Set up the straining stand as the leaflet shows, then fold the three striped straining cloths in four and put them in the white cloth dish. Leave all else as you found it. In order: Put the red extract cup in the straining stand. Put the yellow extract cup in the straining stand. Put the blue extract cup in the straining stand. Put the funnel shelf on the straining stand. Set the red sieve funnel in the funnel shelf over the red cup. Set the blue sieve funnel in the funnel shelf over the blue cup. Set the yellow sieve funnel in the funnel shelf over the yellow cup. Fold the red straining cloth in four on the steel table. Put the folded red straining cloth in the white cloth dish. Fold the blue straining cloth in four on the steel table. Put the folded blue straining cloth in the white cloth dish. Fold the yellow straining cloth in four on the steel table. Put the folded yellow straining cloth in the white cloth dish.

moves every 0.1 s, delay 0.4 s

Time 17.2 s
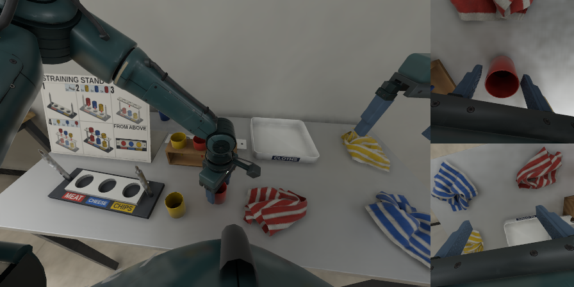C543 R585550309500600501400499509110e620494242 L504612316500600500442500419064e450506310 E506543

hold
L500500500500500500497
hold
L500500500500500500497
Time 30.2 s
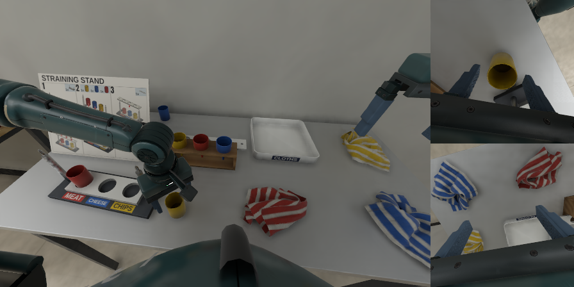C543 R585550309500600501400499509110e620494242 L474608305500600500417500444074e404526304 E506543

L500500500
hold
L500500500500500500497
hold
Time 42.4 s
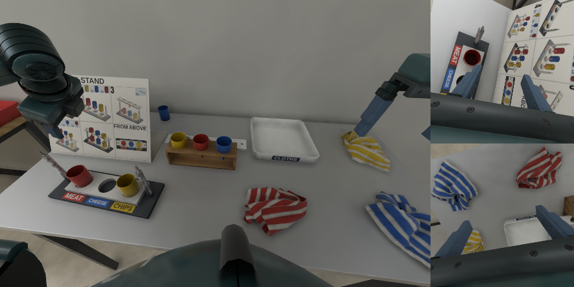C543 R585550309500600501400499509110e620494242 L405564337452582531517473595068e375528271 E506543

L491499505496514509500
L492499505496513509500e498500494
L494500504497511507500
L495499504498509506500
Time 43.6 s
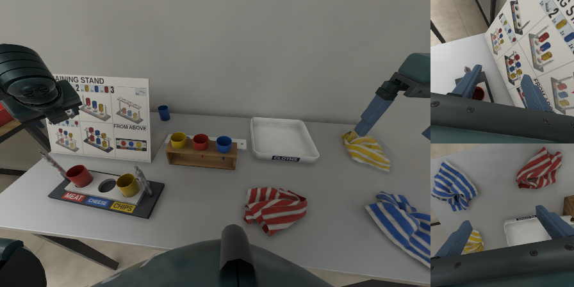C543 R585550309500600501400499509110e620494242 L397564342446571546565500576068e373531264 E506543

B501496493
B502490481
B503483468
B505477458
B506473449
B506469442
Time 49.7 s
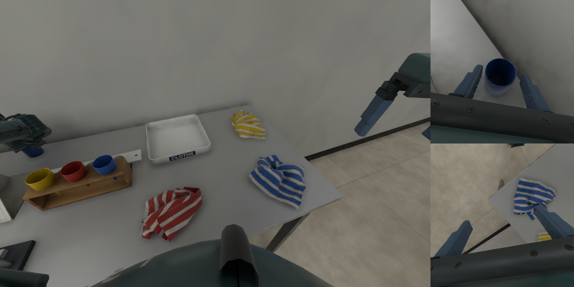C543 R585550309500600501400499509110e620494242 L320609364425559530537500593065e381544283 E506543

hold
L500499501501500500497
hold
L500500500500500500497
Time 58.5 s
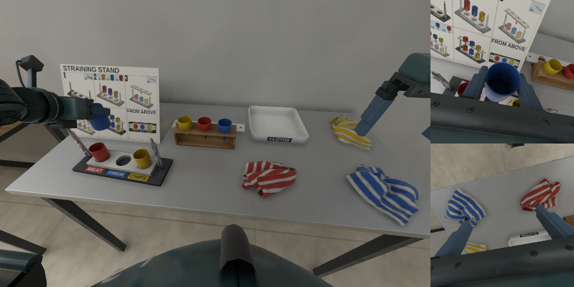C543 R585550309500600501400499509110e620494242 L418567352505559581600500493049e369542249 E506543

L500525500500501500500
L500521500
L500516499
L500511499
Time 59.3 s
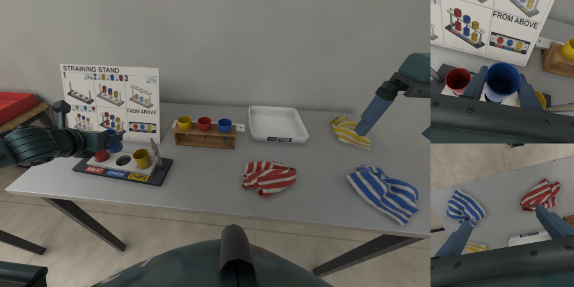C543 R585550309500600501400499509110e620494242 L418589352507559581600500491049e369542249 E506543

hold
hold
hold
L501499501
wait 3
L500503500
L500507500
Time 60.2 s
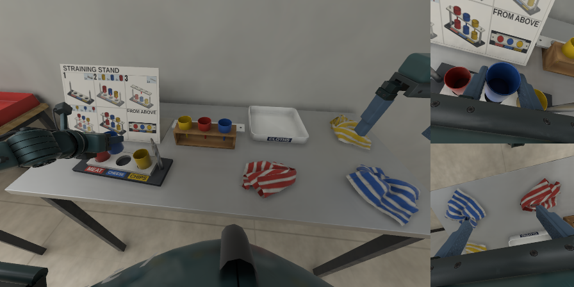C543 R585550309500600501400499509110e620494242 L418590352507559581600500491049e369542250 E506543

L500512500
L500515500
L500516500
L500515500
L500514500
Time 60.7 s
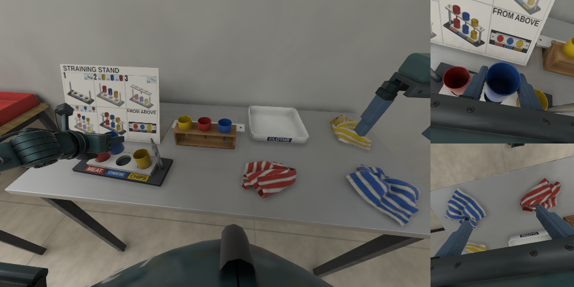C543 R585550309500600501400499509110e620494242 L418591352507559581600500491049e369542250 E506543

L500512500
L500509500
L500507500
hold
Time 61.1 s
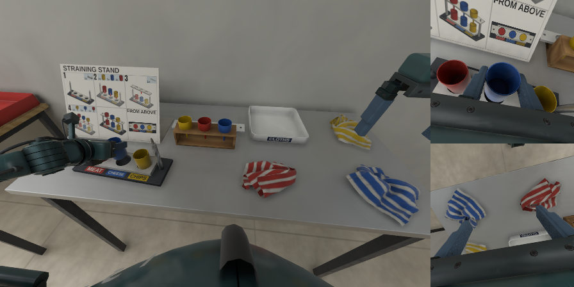C543 R585550309500600501400499509110e620494242 L418598352507559581600500491049e369543252 E506543

hold
hold
L500503500
L500506500
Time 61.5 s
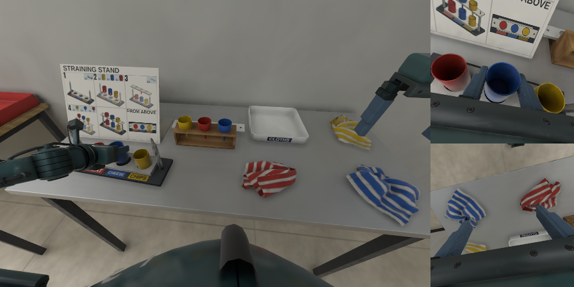C543 R585550309500600501400499509110e620494242 L418602352507559581600500491049e369543254 E506543

L500509500
L500509500
L500507500
L500506500
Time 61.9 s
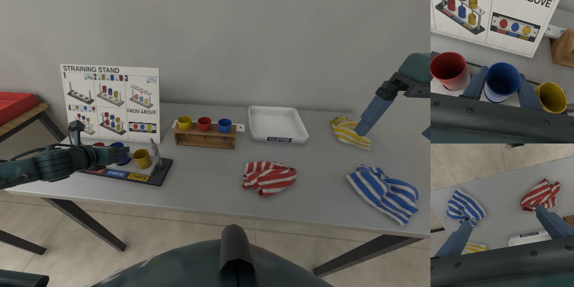C543 R585550309500600501400499509110e620494242 L418604352507559581600500491049e369543254 E506543

hold
hold
L500501499500500500514
hold
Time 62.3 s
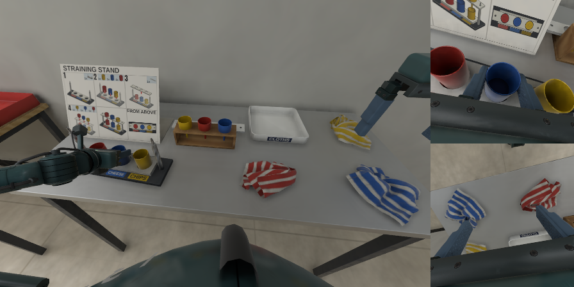C543 R585550309500600501400499509110e620494242 L418607352507559581600500491049e370543256 E506543

hold
hold
hold
hold
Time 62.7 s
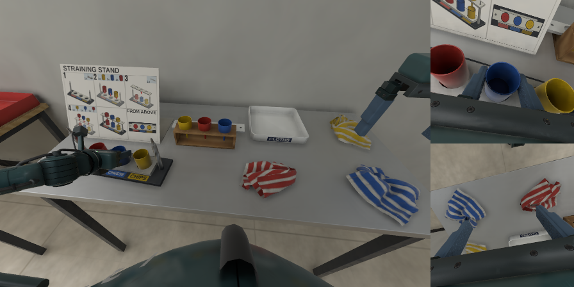C543 R585550309500600501400499509110e620494242 L418608352507558581600500491055e370544256 E506543

L500494500499500500500
L500487498
L500479496499500500500
L500473496498500500500
L501467495497499499500
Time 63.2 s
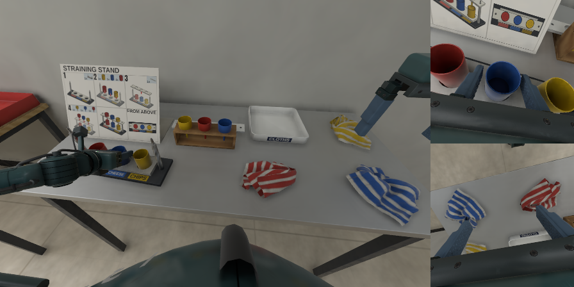C543 R585550309500600501400499509110e620494242 L418608352507559581600500491063e370544256 E506543

L503463495495497498500
L506462496492494494500
L510463497490491491500
L512467497489489490500
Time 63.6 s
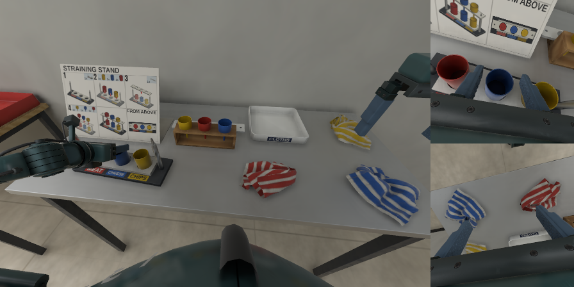C543 R585550309500600501400499509110e620494242 L418597350507561579600499492063e369543251 E506543

L513473498489489489500
L514481500492487489500
Re500500500 L515490502494485491500e506489524
L516495504495485491500
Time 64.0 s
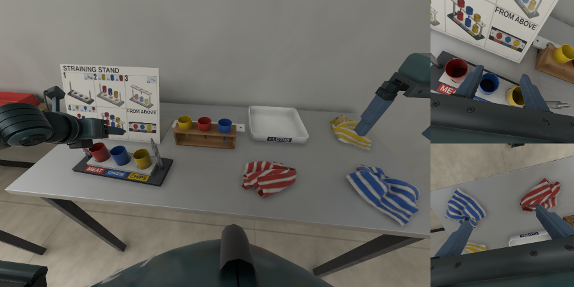C543 R585550309500600501400499509110e620494242 L421580349505569572599489503063e369541251 E506543

L516497505495485491500
L516499504495484491500
L516498503495484491500
L516498503495485491500
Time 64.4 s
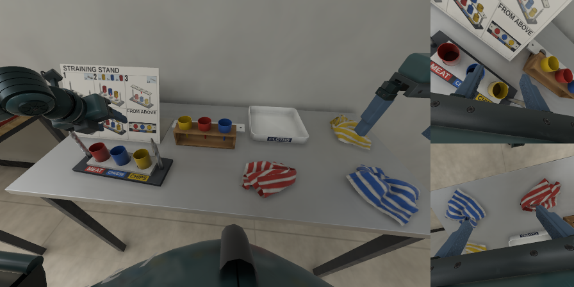C543 R585550309500600501400500509110e620494242 L427573349503577564594476525063e371538261 E506543

L516499504495485491500
L516499504495485491500
L516498504495484491500
L516497504495484491500e512491518
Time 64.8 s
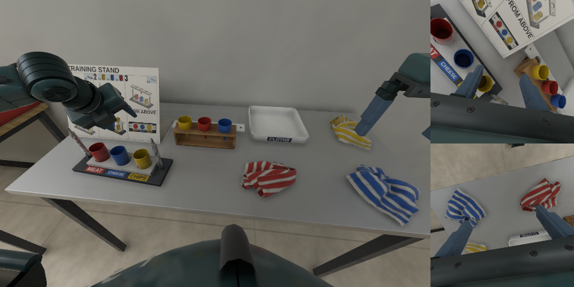C543 R585550309500600501400500509110e620493242 L434572351499581558581466549063e375534272 E506543

L516498503495485491500e512491516
L516498503495485491500e513493516
L516498503495485491500e513494515
L517497504495485491500
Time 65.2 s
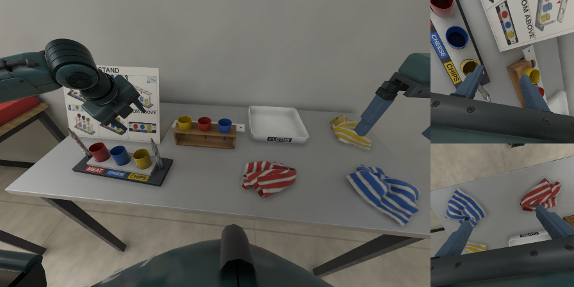C543 R585550309500600501400500509110e620494242 L442572352497586551561461569063e380531281 E506543

L517498504495484491500
L516498503495485491500
L517498503495485491500
L517498504495484491500
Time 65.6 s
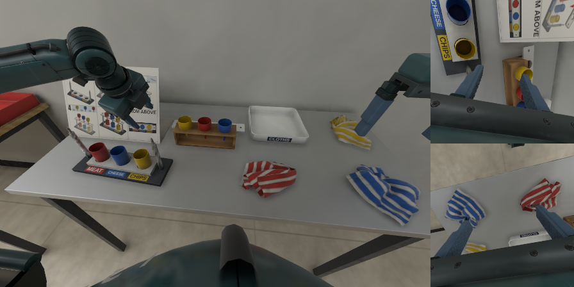C543 R585550309500600501400499510110e620493242 L449570354498590544537460584063e386527288 E506543

L517499505495484492500
L516501505496484494500
L515502506497483496500
L515503506497482497500
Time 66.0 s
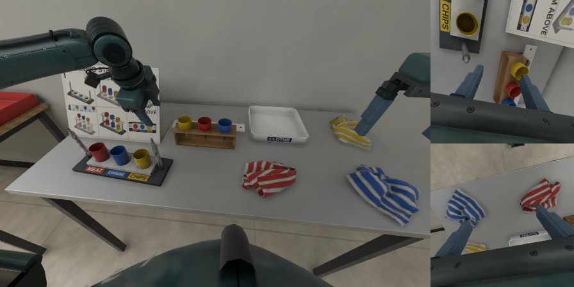C543 R585550309500600501400499509110e620494242 L456569355501593536510464593063e392526294 E506543

L515504506496482497503
L515505506496483497500e520495512
L515504507496482497500
L516503506496482497500
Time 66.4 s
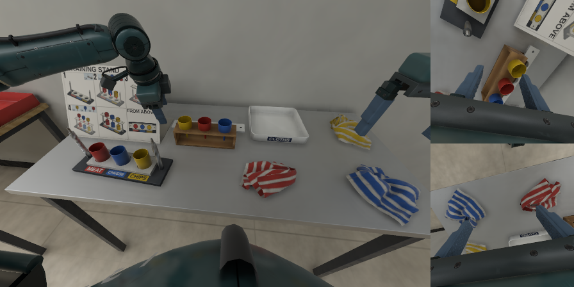C543 R585550309500600501400500509110e620493242 L463570358500595531483469594063e399525300 E506543

L516504506496482497500
L516504506497482497500
L515504506497483498503
L515504506496483497500
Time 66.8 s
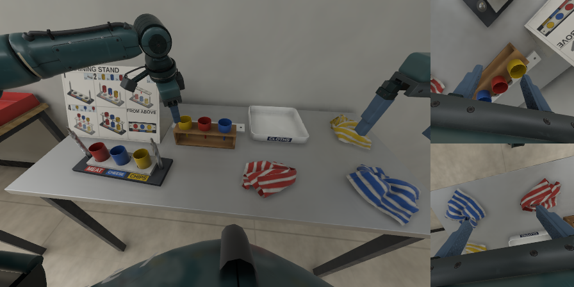C543 R585549309500600501400499509110e620493242 L470571361497597525456477587066e408523306 E506543

L516505507496482497500
L516504506496482497500
L516504506497482497500
L516504506497482497500
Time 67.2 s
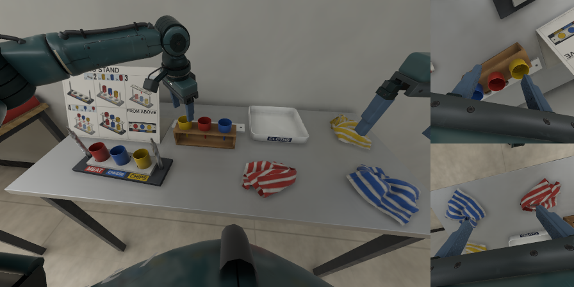C543 R585549309500600501400500509110e620493242 L477573363495598518433483573069e417524311 E506543

L516504506496482497500e521501505
L516503506496483497500e521499504
L515503506497484497503
L514504506497485498500
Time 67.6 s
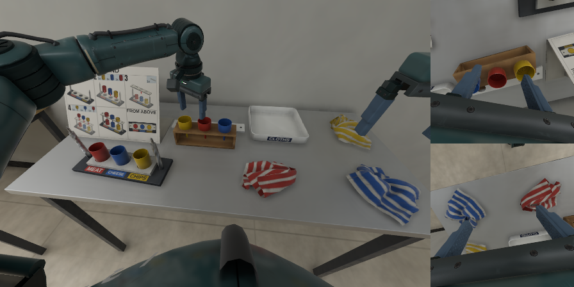C543 R585549309500600501400500509110e620493242 L484575366495599511415490552069e426525314 E506543

L512503505497486498500
L510503504498489498500
L509502503499491498500
L507501502499493499500
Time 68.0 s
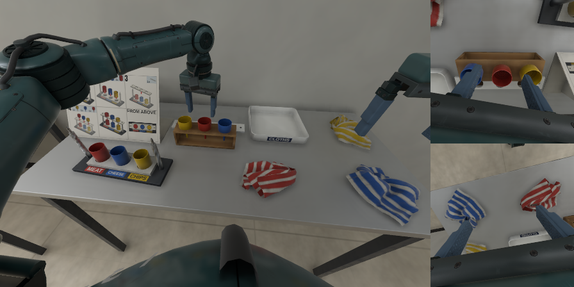C543 R585550309500600501400499509110e620494242 L491577369498600504404496528069e436526316 E506543

L504501502499495499500
L502501501
L501500500
hold
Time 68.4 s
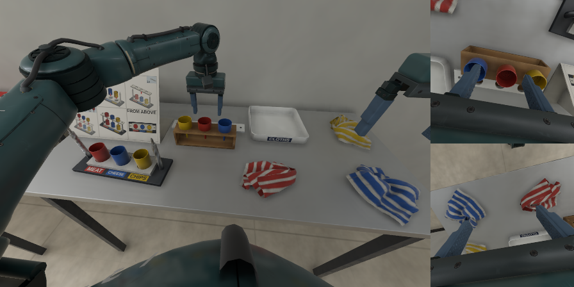C543 R585550309500600501400499509110e620494242 L495578371500600501401500512072e442528317 E506543

hold
B504499500
B516497501
B532495501
B544493502
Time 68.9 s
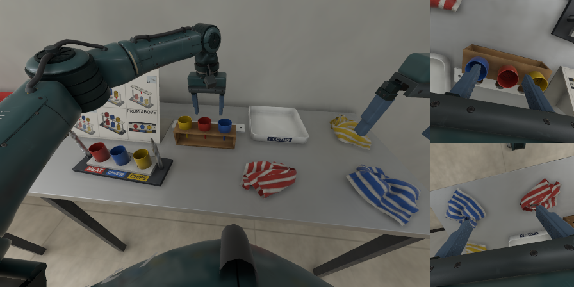C543 R585550309500600501400499509110e620494242 L496578371500600500400500509072e444528317 E506543

B548492502
B547492502
B537493502
B522496501
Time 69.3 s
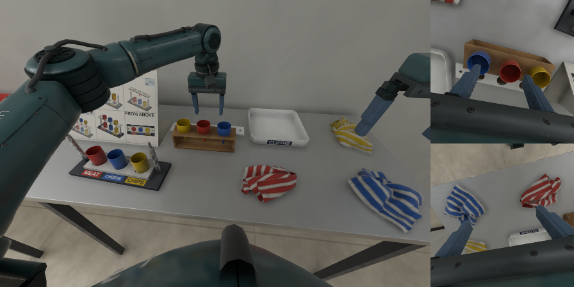C543 R585549309500600501400500509110e620494243 L496578371501600501400500509072e444528318 E506543

hold
hold
hold
hold
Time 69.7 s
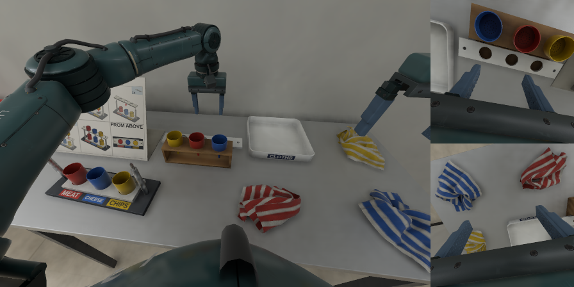C543 R585550309499600500400499510110e620493242 L496578371500600500400500509072e443528317 E506543

hold
hold
hold
L500505500
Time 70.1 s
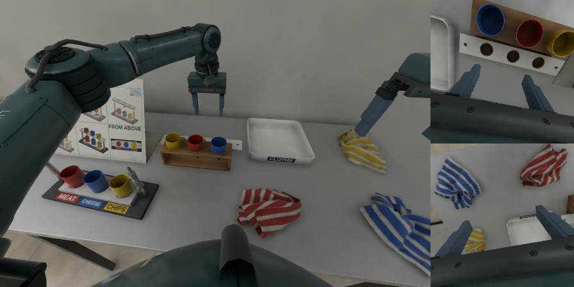C543 R585550309500600501400500509110e620494243 L496578371500600500400500509072e444528318 E506543

L501511500
L501518500
L502523501500501500500
L502528501
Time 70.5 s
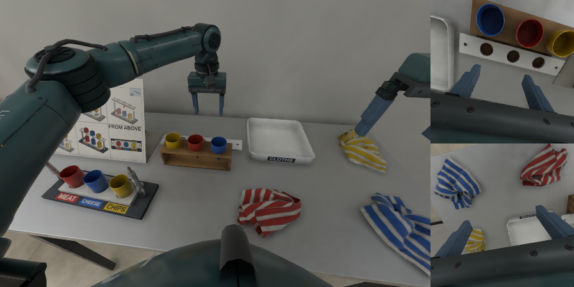C543 R585550309500600501400499509110e620494242 L496578371500600500400500509072e444528317 E506543

L503532501
L503530501500501500500
L502527501
L501523501
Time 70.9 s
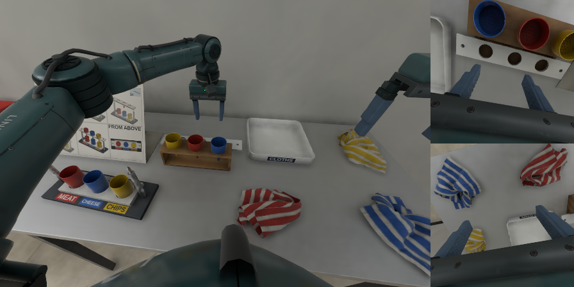C543 R585550309500600501400499509110e620494242 L497585371500600500400500509072e443532318 E506543

L501519501e503507501
L501514500e502504500
L501510500e503503501
hold
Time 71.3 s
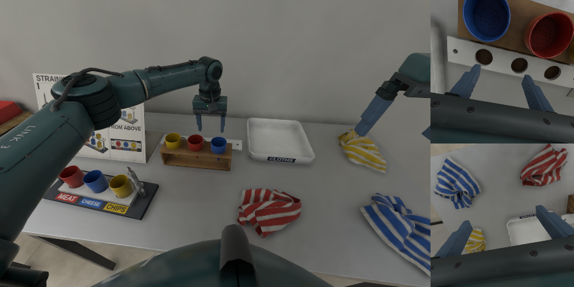C543 R585550309500600501400499509110e620494242 L498599371500600500401500511072e445539318 E506543

L500501500500501500500
hold
L500500500
hold
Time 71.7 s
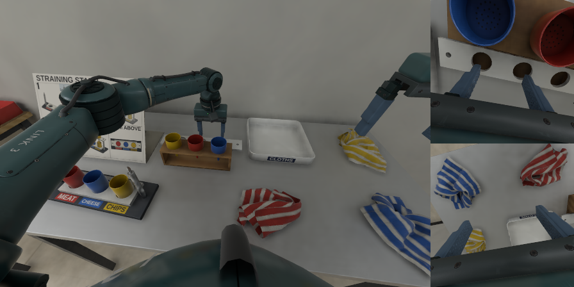C543 R585550309500600501400499509110e620494242 L498605372500600500401500511072e446542318 E506543

hold
hold
L500500499
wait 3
L500504500
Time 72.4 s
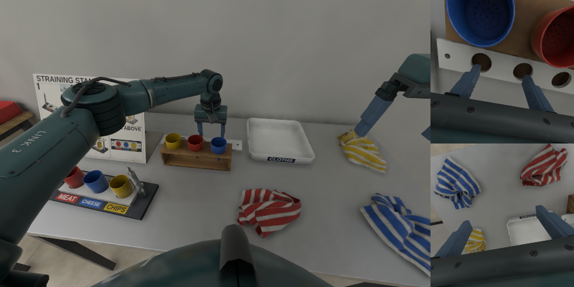C543 R585550309500600501400499509110e620494242 L498606372500600500401500511072e446542318 E506543

L500508500
L500513500
L500516501
L500516500
L500513500
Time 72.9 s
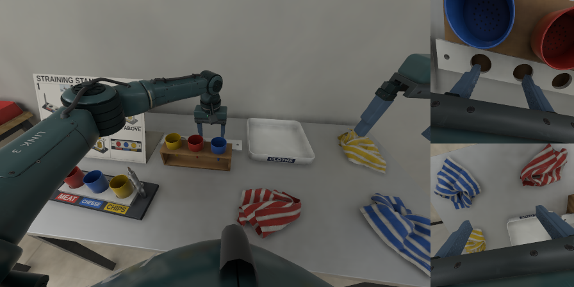C543 R585550309500600501400499509110e620494242 L498607371500600500401500511072e446543318 E506543

L500510500
L500508500
hold
hold
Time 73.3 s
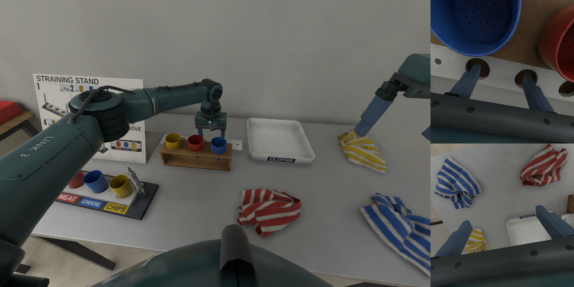C543 R585550309500600501400499509110e620494242 L498614371500600500401500512072e447546318 E506543

L500500501
hold
hold
L500500499500499500493
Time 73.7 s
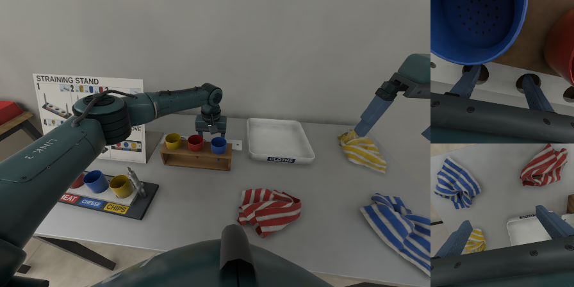C543 R585550309500600501400499509110e620494242 L498616371500600500401500512072e447548318 E506543

hold
L500500500500500500493
hold
L500500500500500500493
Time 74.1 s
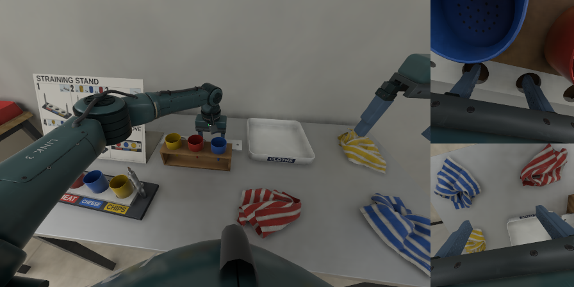C543 R585550309500600501400499509110e620494242 L498616372500600500401500511071e447548318 E506543

hold
L500500500500500500493
hold
L500500500500500500493
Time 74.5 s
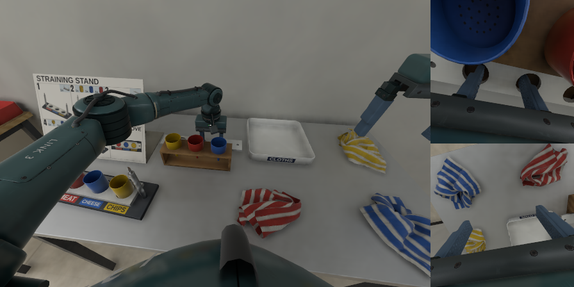C543 R585550309500600501400499509110e620494242 L498616372500600500401500511056e447548318 E506543

hold
hold
hold
L500500500500500500493
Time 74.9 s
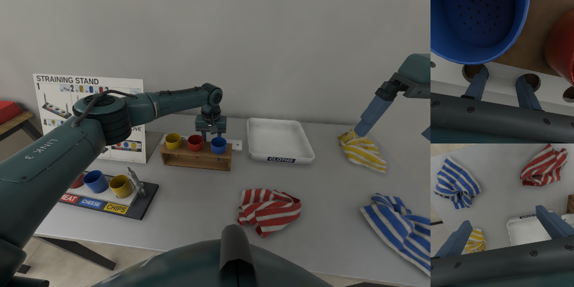C543 R585550309500600501400499509110e620494242 L498616372500600500401500511044e447548318 E506543

L500500500500500500504
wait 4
L500496501
L500491501
L500485501
L500479501
L500474501
L500471500
Re500501500 L500470500e499482500
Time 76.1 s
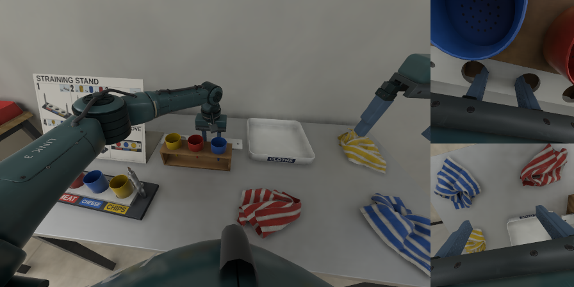C543 R585550309500600501400499509110e620494242 L498615372500600500401500511043e447547318 E506543

L500470500
L500472500
L500476500
L500480500
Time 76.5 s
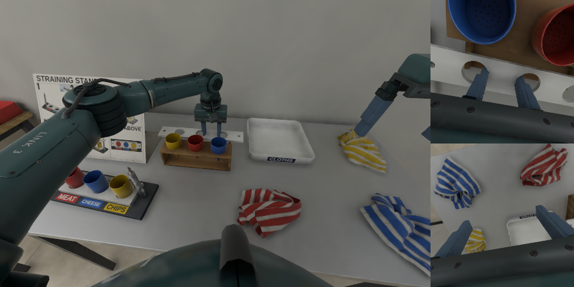C543 R585550309500600501400499509110e620494242 L498604372500600500401500511043e446542318 E506543

L501485500
L501488500
L500491500
hold
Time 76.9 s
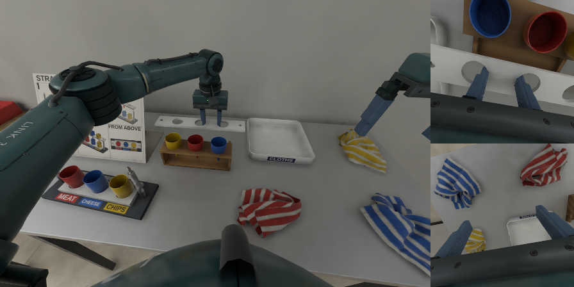C543 R585550309500600501400499509110e620494242 L498591372500600500401500511043e446535318 E506543

hold
L500500500
hold
L500499499
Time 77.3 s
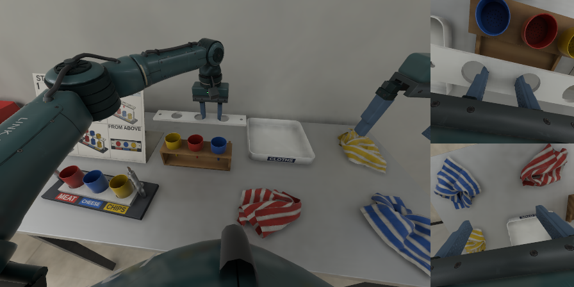C543 R585550309500600501400499509110e620494242 L498586372500600500401500511043e446533318 E506543

L500497494
L499494489
L498491482
L497488476e479489497
L496486470e477486496
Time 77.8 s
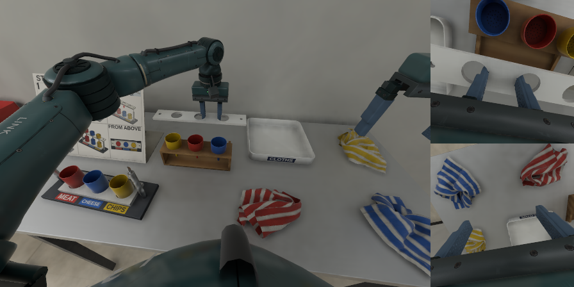C543 R585550309500600501400499509110e620494242 L498586372500600500401500511043e446533318 E506543

L494485465
L491486462
L487487461500501500500
L484491462500502501500
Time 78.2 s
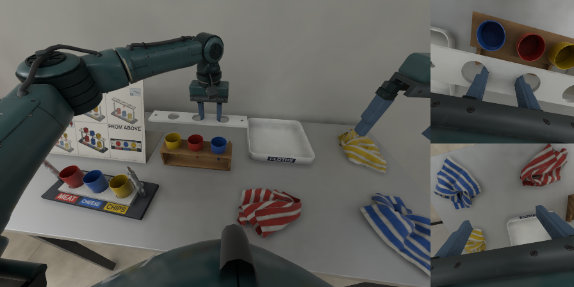C543 R585550309499600501400499509110e620494242 L497581363500600500401500511043e439530317 E506543

L480493463499502501500
L477495466499502500500e470496488
L474496469e467496485
L469497476499501500500
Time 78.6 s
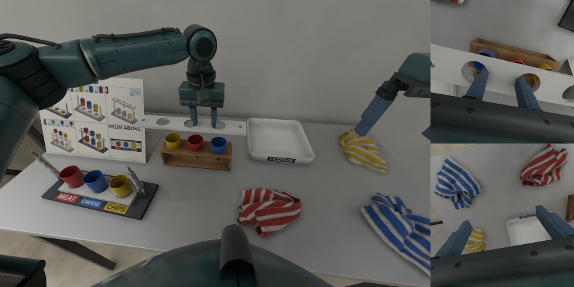C543 R585550309499600501400499509110e620494242 L493576346500600501401500512043e427526314 E506543

L465498483499501501500
L461500490500501501500
L460501496500501500500
L458501499499501500500
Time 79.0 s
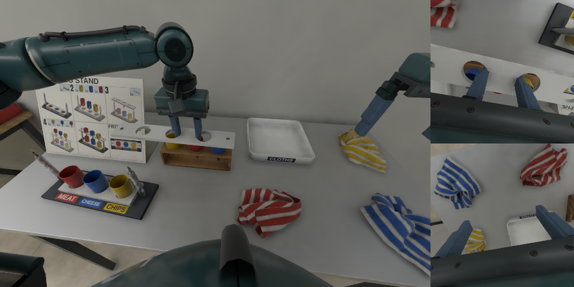C543 R585550309499600501400499509110e620494242 L482574332501600501401500514043e413524309 E506543

L457501500500501501500
L456501500500501501500e471506472
L456501500500501501500e473506471
L457501500e477506472
